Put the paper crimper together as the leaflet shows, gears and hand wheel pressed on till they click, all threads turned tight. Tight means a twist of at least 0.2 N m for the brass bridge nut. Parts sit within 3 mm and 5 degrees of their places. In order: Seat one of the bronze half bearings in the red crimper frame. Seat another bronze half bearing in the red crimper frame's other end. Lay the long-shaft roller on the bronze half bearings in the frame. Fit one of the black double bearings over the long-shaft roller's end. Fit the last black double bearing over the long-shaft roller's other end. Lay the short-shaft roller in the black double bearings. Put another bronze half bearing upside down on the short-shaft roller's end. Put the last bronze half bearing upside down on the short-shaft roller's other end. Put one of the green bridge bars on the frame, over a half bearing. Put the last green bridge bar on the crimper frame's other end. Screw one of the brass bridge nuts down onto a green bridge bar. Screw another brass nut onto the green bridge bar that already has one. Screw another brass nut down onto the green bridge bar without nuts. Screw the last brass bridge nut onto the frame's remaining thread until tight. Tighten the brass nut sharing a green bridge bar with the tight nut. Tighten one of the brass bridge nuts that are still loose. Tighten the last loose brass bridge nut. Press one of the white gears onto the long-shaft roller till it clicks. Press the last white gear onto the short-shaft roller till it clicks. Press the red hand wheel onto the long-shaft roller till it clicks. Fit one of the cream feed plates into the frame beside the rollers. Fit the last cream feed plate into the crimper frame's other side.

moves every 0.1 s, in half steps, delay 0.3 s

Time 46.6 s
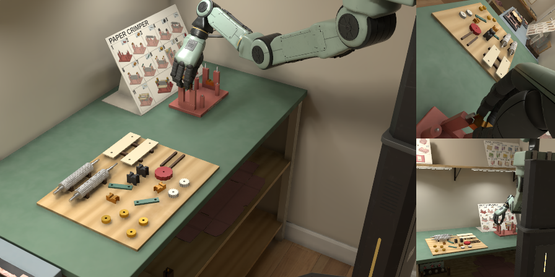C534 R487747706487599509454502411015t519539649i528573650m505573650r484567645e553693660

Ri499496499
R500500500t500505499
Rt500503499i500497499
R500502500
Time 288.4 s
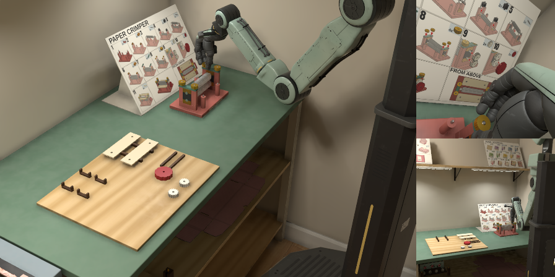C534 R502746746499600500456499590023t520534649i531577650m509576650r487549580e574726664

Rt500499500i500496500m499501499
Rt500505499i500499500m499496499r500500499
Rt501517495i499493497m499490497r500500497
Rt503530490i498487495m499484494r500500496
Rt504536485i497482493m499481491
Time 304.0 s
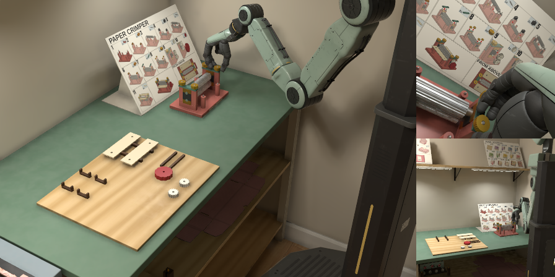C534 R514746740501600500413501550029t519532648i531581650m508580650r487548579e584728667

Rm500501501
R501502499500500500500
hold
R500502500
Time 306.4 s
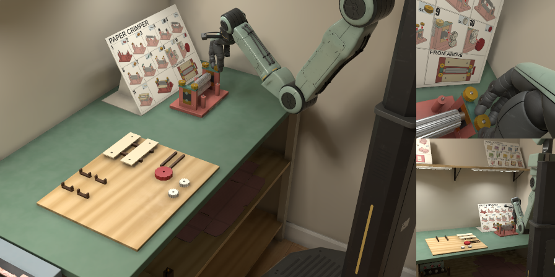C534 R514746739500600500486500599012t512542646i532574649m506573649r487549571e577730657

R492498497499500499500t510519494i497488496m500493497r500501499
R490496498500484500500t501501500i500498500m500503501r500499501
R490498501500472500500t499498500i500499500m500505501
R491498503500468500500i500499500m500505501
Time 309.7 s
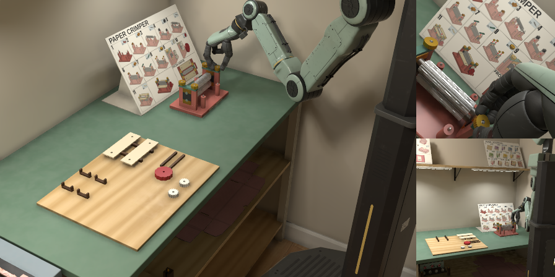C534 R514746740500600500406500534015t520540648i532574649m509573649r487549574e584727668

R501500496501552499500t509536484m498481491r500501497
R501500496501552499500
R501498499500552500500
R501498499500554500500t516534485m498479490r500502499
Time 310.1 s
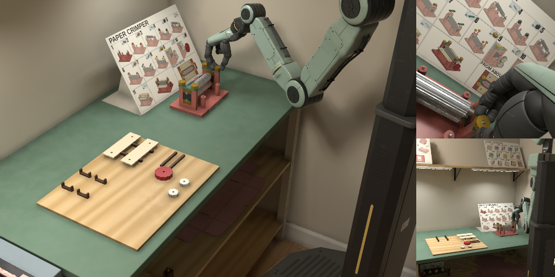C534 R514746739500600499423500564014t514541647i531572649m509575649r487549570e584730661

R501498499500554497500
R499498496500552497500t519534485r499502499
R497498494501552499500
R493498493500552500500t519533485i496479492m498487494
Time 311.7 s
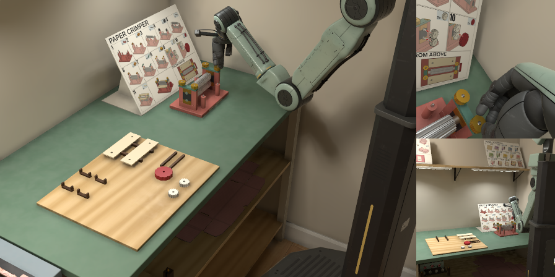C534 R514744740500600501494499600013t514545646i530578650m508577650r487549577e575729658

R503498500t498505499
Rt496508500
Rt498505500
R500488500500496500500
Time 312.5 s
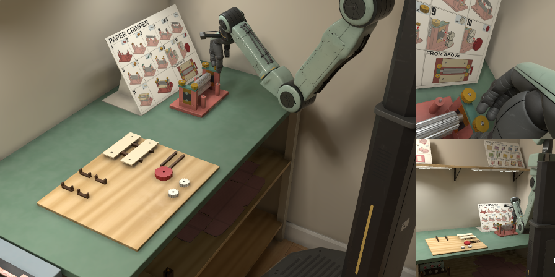C534 R514744740500600500481500598029t520532649i530580650m508580650r487548580e577729658

R500492500
hold
hold
hold
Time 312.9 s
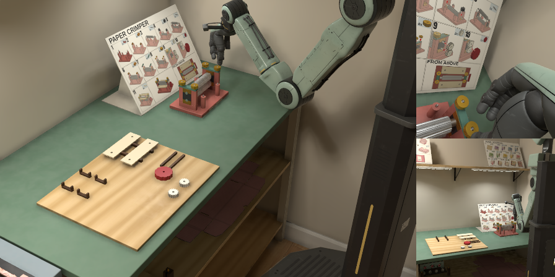C534 R514737740500600500477500597029t520532649i530580650m508580650r487548580e575728660

Rt500498500i500503501m500499499
Rt499488502i498515503m499487490
Rt499472502i494530502m498474470
Rt500463499i491537498m499475453
Rt501467497i492530496m500486454
Ri498517496m501498475
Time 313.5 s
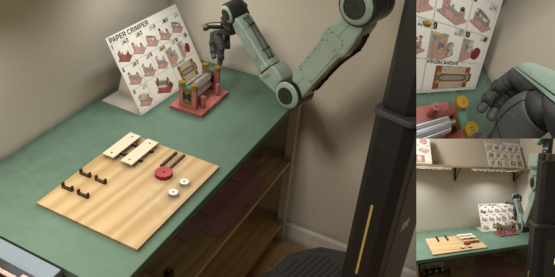C534 R514737740500600500477500597033t519529649i530585651m508577647r487548580e575728660

Ri497506498m501500487
Rt500497499
hold
hold
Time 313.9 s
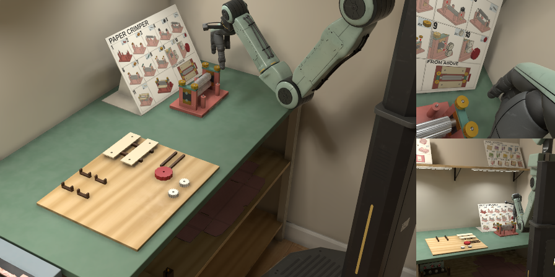C534 R514737740500600500477500597080t520489648i522624649m507553595r487548580e575728660

R495498472500492494500t500506501i500499500
R488498442503486489500t500510501i500495501
R483500419505484485500t500512501i500492501
R479500406505480482500t500511500i500490501
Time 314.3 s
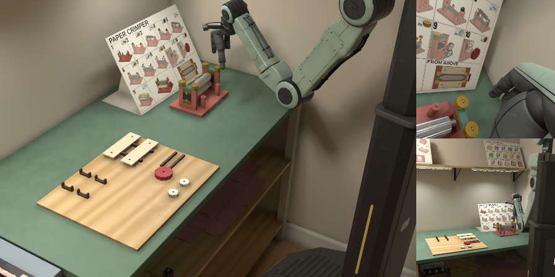C534 R514737739501600500477500597082t520487647i519625648m508552590r487548580e575728659

R481502402506478480500t500511500i500490501
R481504402507480479500t500511500i500490500
R481506402509480480500t500511500i500490500
R479508401509478480500t500511500i500489500
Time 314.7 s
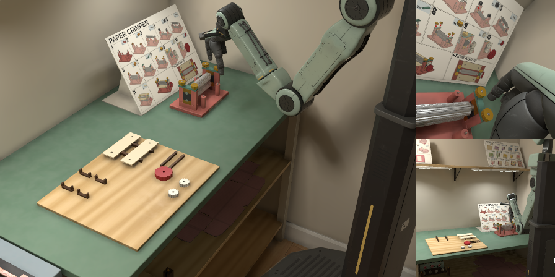C534 R510737721512599505463500593063t520502649i519615650m508552590r487548580e575731649

R481512399507478482500t500511500i500489500
R481512399509480483500t500510500i500489500
R482514401510480482500t500509500i500489500
R482516401510478482500t500508500i500489500
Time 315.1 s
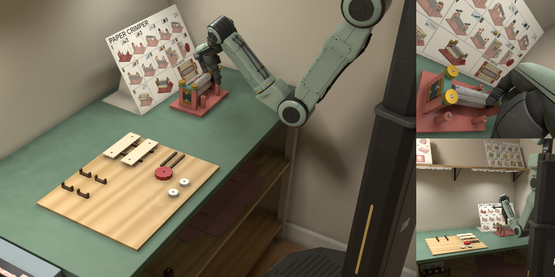C534 R507738702524596515450499587045t520513649i519603650m508552590r487548580e575733641

R482518401512480483500t500501500i500496500m500500499
R483518402513480485500t501514497i502484497m500500497r500501497
R482520401513480485500t500499500i500498500m500501500r499500500
R483520402512480486500t499500500i500499500
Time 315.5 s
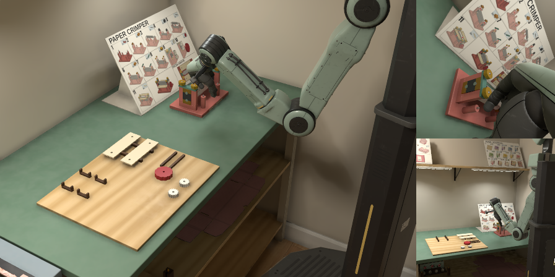C534 R504741680533590527437500577027t520525649i520590650m508552590r487548580e577735631

R483520402512480486500t500510498i501490498m500500499r500500499
R483520402514480486500t500499500i500501500m500500501r500500501
R483518402516480488500t500498501i499503501
R485518401514478489500
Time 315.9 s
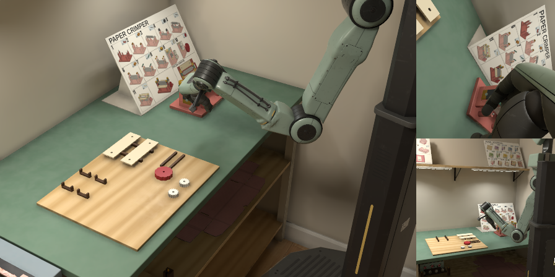C534 R500745656538581544424499565021t520528648i520584650m508553589r486548579e579736620

R485520401514478489500
R485520404516480490500
R485518404516480490500
R485520401516480490500
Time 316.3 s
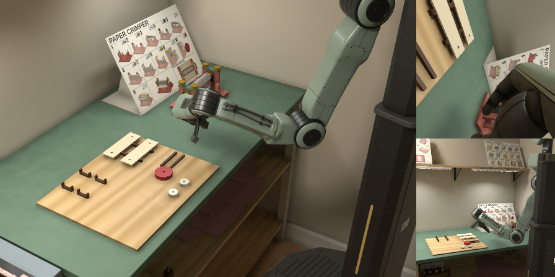C534 R497748637537572559416499554021t519528649i520584650m508552590r486548580e579735615

R485520401517480492500
R488520404519480493500
R488518406517480495500
R487518412514480495500
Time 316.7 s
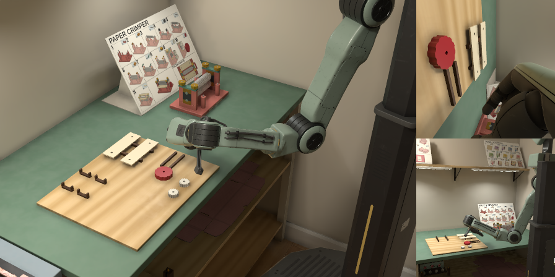C534 R493752616531561573408500540022t519528649i520585650m508552590r486548580e577733606

R490514432511484495500
R494510453509490497500
R498504477
R500502494
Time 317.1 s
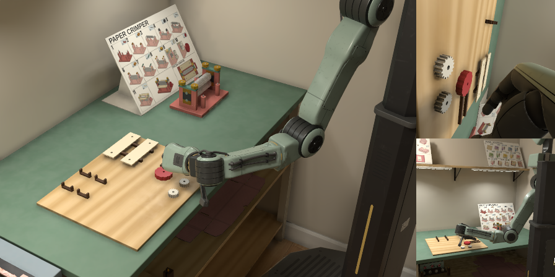C534 R490756596522548585403500525022t519528649i520585650m508552590r486548580e574729595

hold
hold
R500516506
R498536510
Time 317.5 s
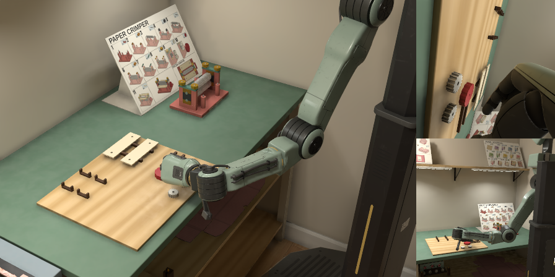C534 R489757589519544588402500521022t519528649i520585650m508552590r486548580e573728591

R500546511
R500548508t500503500i500497500
R500542506t500506500i500494500
R500530503t500506500i501494500
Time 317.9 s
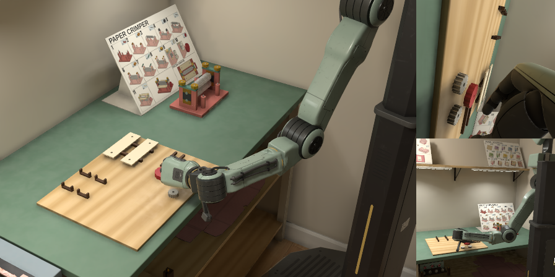C534 R489762591519544588402500521022t519528649i520585650m508552590r486548580e573728592

R500516500t500505500i501494500
Rt500505500i501494500
Rt500502499i500497499
Rt501508497i501491497m500500497r500501497
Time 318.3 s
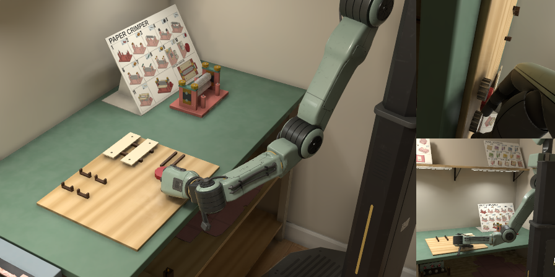C534 R489770592519544588402500521014t519533649i520580650m508552590r486548580e572728592

Rt502514496i502485495m500499496r500500496
Rt502517495i502484495
Rt502516496m500500496r500500497
Rt502516496m500500496r500500497
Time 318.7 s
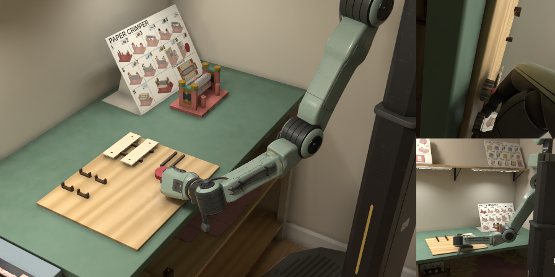C534 R489770592519544588402500521012t519534648i521577650m508553588r486549579e573728592

R501494501m500500496r500500497
R501472504m500500496r500501497
R501452513497500500500m500500496r500501497
R506450538491502503500
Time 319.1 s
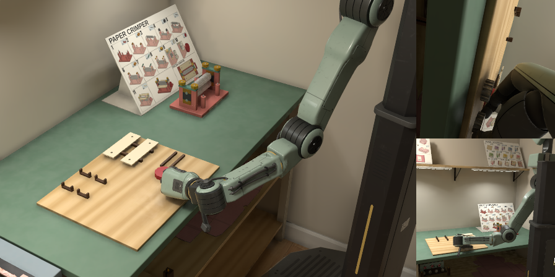C534 R489770592519544588402500521011t519535648i521576650m508552583r486549574e573728592

R510458562484504504500m500500497r500501497
R511464575482504504500
R514466587480506505500m500501498r500501497
R517466595479506507500
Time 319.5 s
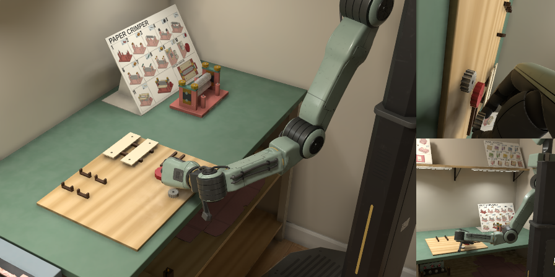C534 R490761597519549585402500521011t519535648i521577650m508552579r486549571e577732599

R517464604476506507500
R516460612473506507500m500501499r500501499
R518460616473506507500
R518460613474506508500
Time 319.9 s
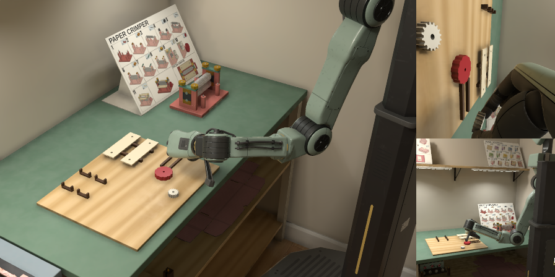C534 R493754616519564574403500525011t519535648i521577650m508553577r486551568e585737611

R518462608476506509500
R517466601477506508500
R515468596477506508500
R515468594480506508500
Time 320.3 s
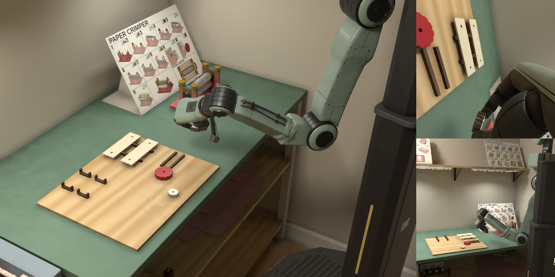C534 R496746641518580558404501529011t519535648i521577650m508554576r486552567e590739621

R515468591480506508500
R515470591480506508500
R515470591480506508500
R515470591480506508500
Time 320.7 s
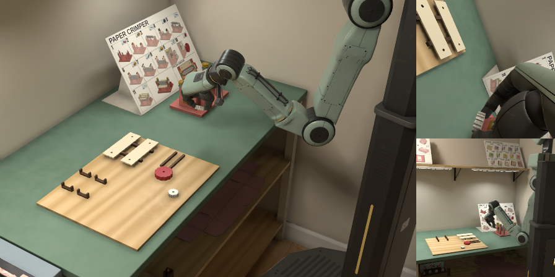C534 R500740662515590542406500533011t519535648i521577650m508554576r486552567e588738627

R515470591480506508500
R515470591479506510500
R515470594479506510500
R518470599479506510500
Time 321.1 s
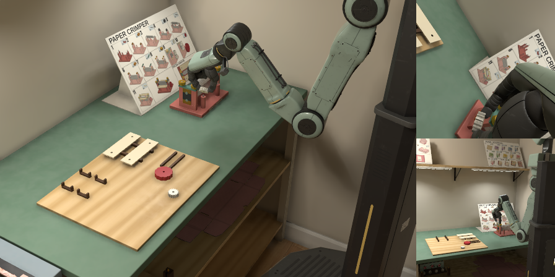C534 R503733681510596526407500537011t519535648i521577650m508554576r486552567e583736638

R519468604477506511500
R519464609476506512500
R521464616474506514500
R522468621473506512500
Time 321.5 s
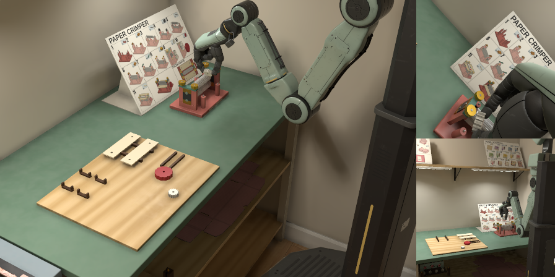C534 R506727702504600508409500541011t519535648i521577650m508554576r486552567e578731654

R522480621474508514500
R521508614476508515500
R519538604477506514500
R514570584481506512500
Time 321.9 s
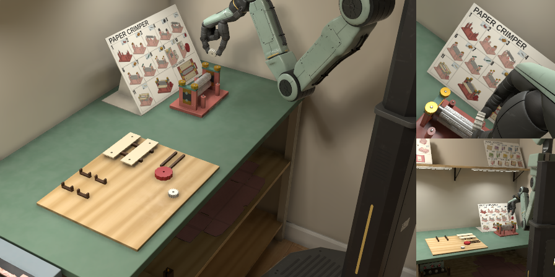C534 R510719727494599487410501544011t519535648i521577650m508554576r486552567e578721676

R510596565487504510500
R508614545491504506500
R505616534496504504500
R504608527496504504500
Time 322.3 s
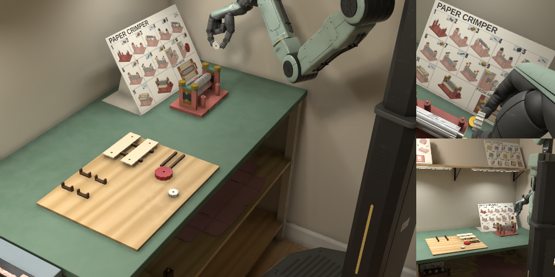C534 R514730747484594470412500548011t519535648i521577650m508554576r486552567e584717685

R504594521497502503500
R501572510
R497550500503502500500
R496526496
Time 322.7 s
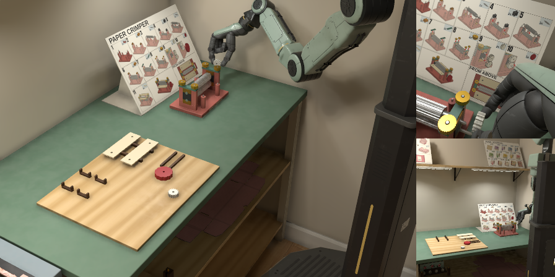C534 R515750754481592465413501549011t519535648i521577650m508554576r486552567e586717685

hold
hold
hold
hold
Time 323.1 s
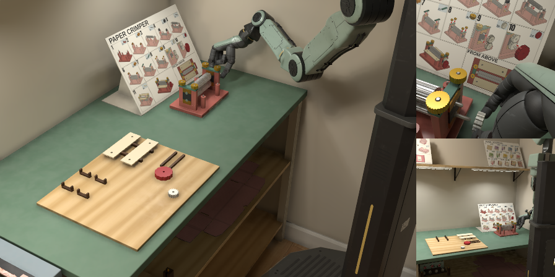C534 R515762756480591465413500550011t519535648i521577650m508554576r486552567e587718685

hold
R499500499
R499500499499498501500
hold
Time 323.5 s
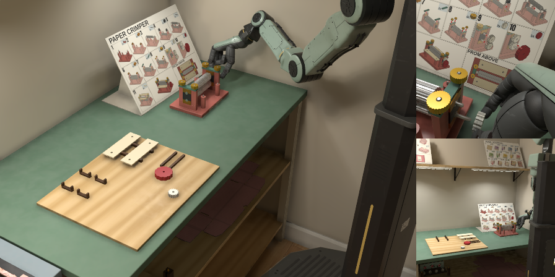C534 R515762756480592465413500550011t519535648i521577650m508554576r486552567e587718685

R500500500500500500500
hold
hold
R500500497t503523493i504479493
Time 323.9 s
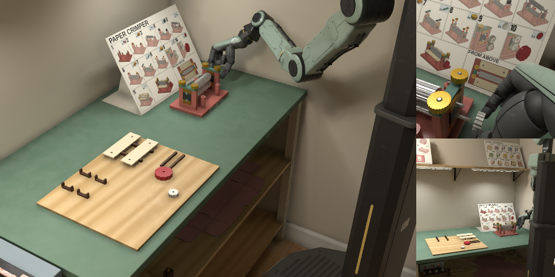C534 R515762756480591465413500549011t519535648i521577650m508554576r486552567e586717685

R499500493t503524492i504477492
R497500491t503525492
R496500493i503476492
R496500493
